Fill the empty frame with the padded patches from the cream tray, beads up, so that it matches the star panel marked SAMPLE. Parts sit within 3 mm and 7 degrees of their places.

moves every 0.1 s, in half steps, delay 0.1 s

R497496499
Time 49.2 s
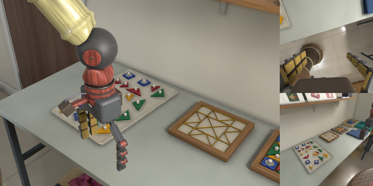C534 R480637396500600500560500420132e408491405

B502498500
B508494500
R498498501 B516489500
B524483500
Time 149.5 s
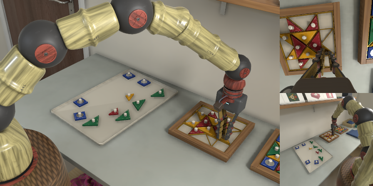C534 R578693477500600500574501432018e493567445

hold
R496486501
R497468499
R487456509
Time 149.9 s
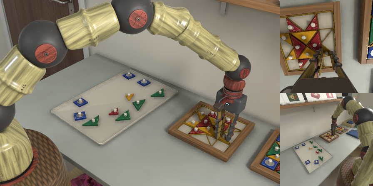C534 R578692477500600500574500432024e493565445

R466456525
R440466547500498500500
R420472564
R404478577498496501500
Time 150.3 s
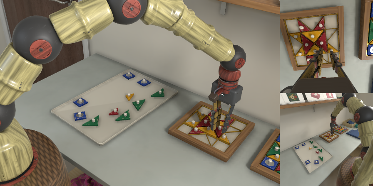C534 R570684483500600501574500433024e485557449

R396480582500494500500
R391484586500494500500
R389486587500494500500
R389490589501494502500
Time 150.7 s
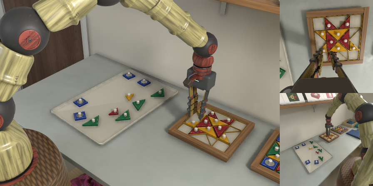C534 R549681500501600500576499435024e473549456

R391494588501494502500
R391498588501494502500
R391500588501492502500
R389502587
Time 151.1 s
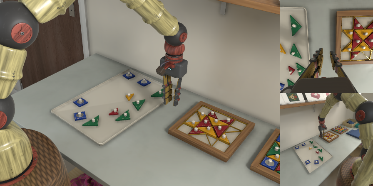C534 R527681518501600500579499439024e461545465

R391504586501494502500
R394508583501494502500
R399514580502492503500
R410518574502494503500
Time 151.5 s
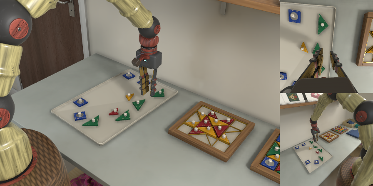C534 R505683536501600499582499443024e451546474

R423522562501494502500
R441524546
R459528529
R479528516
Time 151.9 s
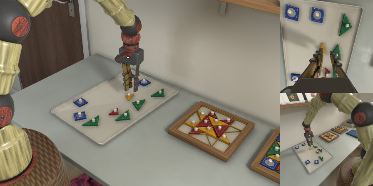C534 R490688548501600499584499445024e446549481

R492528505
R499526498
R501522497
R501512497
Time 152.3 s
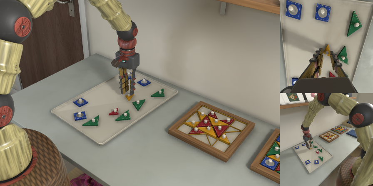C534 R488694550500600499584499445024e447553484

hold
hold
hold
hold
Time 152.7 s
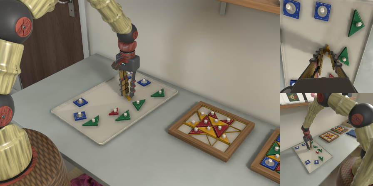C534 R488696550500600500584500445024e448553484

hold
hold
R501496497
R501496494
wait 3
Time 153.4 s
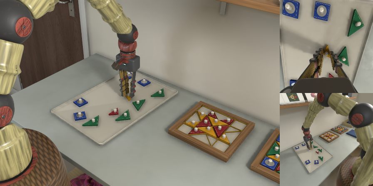C534 R488696549500600500584500445024e448553484

R501496497500498500484
hold
hold
R499496498
hold
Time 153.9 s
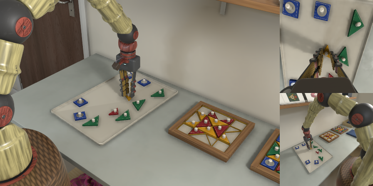C534 R489695549500600500584500446022e448553484

hold
hold
hold
R501494497
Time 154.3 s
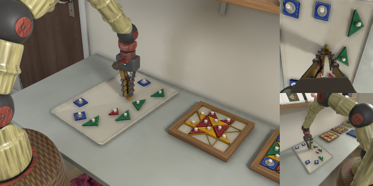C534 R489695549500600500584500446011e448553484

R501478497
R504460495
R520448482502504499500
R542452465500510500500
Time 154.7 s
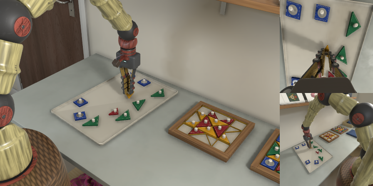C534 R490689548501600500584500445010e447549481

R568460446500518500500
R587468436500524500500
R601474424500530500500
R611478420500536500500
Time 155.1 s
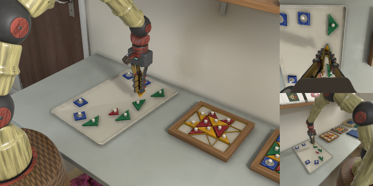C534 R507683536500600500574500433010e454546473

R617482419500540500500
R620486421500540500500
R622490423499538498500
R623494424499538498500
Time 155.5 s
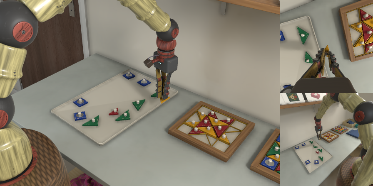C534 R531680521500600501553501415010e466548465

R623498424499540498500
R625498428499540498500
R624500431499540498500
R626504434499538498500
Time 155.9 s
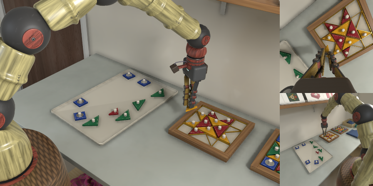C534 R557681506499600500528500404010e479556459

R621508437499538498500
R615510442499538498500
R600512451501536497500
R584512460501530497500
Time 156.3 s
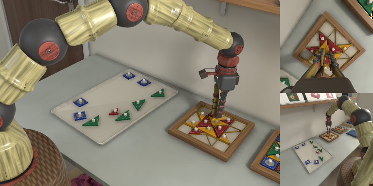C534 R580683494499600500501500400010e493570454

R557510474499520496500
R535508484499512496500
R514502496
hold
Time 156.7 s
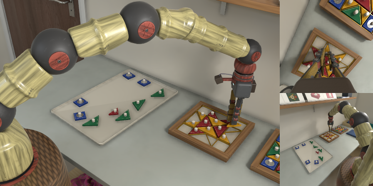C534 R589686490500600500491500400010e498577452

R496496501
hold
hold
hold
hold
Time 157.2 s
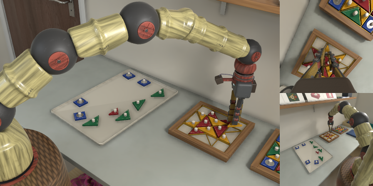C534 R589686490500600500491500400010e498577452

R494496502
hold
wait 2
R496508501
R496520501500498500500
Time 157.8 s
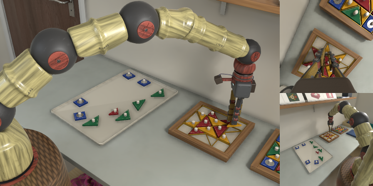C534 R589686491500600500491500400010e498577452

R493528500
R496520501
R497512499
R497506499
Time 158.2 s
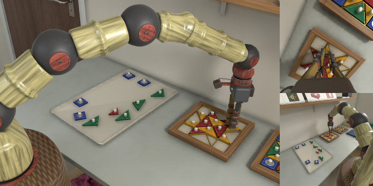C534 R588691491500600500492500400010e498579453

R497502499
hold
hold
R497498499500500500513
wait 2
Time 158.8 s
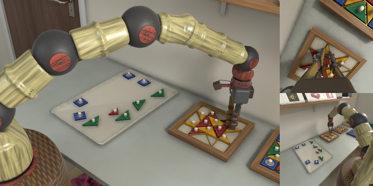C534 R589692491500600500492500400011e499580453

hold
hold
hold
hold
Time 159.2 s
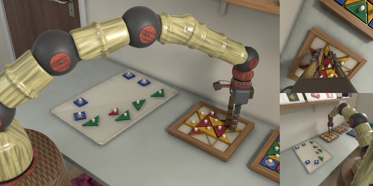C534 R589692491500600500492500400024e499580453

hold
R497486499
R497470499
R483458504
R456456510
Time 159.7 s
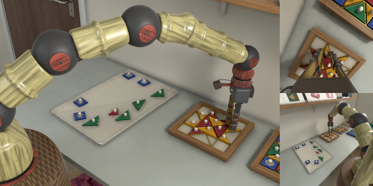C534 R589689491500600500492500400024e497576452

R424464519
R399470528500498500500
R379476531
R367480534498496501500
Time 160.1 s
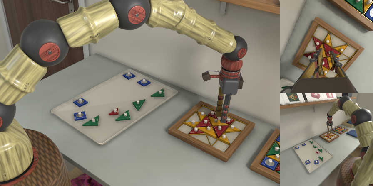C534 R573683495501600500493500400024e486561454

R361484536
R359488537499496503500
R358492535
R360496534
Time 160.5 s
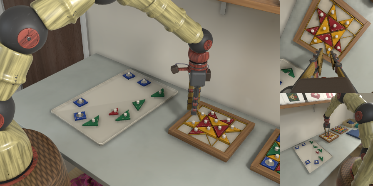C534 R545680502501600500495500400024e470547456

R360498534501496502500
R361500536
R360504534499496503500
R360508534
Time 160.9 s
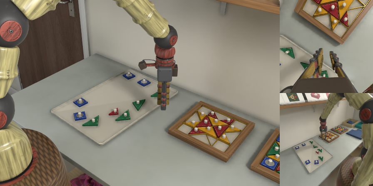C534 R517681510502600500497500400024e454539459

R364512534499496503500
R372516534
R385520530502498503500
R403522523502498503500
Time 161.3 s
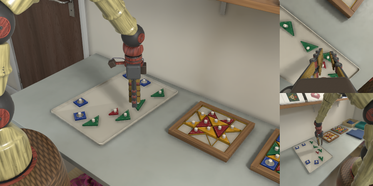C534 R490684517501600499499499400024e443536463

R427520517
R450518511
R474510508
R489504502501498502500
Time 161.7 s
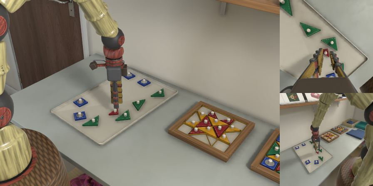C534 R476688520501600499500499400024e438537465

R499498498
hold
hold
hold
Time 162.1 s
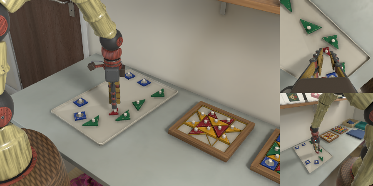C534 R475689521500600500501500400024e438537465

hold
R502498496
hold
hold
R501496497
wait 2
R499514498
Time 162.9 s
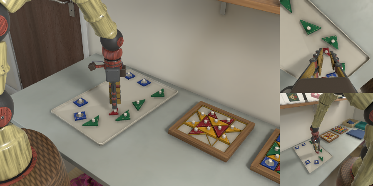C534 R476689521500600500501500400024e439537465

R499530498
R499534498
R502520499
R499508496
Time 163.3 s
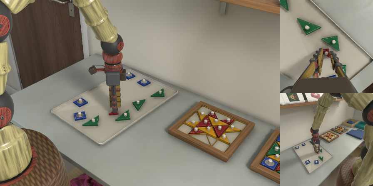C534 R476695521500600500501500400024e441540468

hold
R499496498
hold
hold
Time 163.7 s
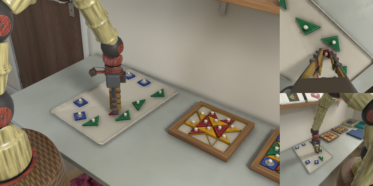C534 R476695521500600500501500400024e441541469

R501496497500500500485
hold
hold
hold
R499498498
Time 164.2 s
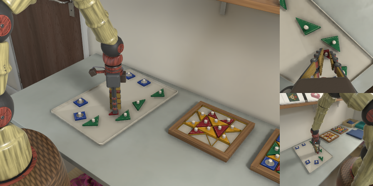C534 R476695521500600500501500400013e441541469

hold
hold
hold
R499486498500500500497
R499468498
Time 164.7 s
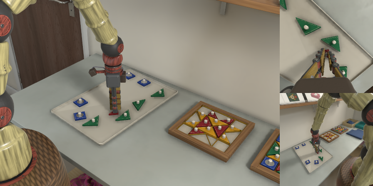C534 R476695521500600499501499400011e441540468

R512454492
R533452478500496500500
R564456466500490500500
R587464455500484500500
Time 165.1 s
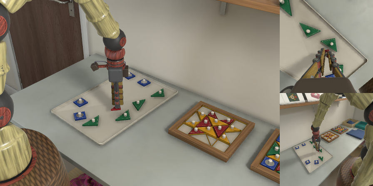C534 R482686517500600500504500400010e441536463

R606472447500478500500
R618478439500472500500
R626482437499470498500
R628486436499468498500
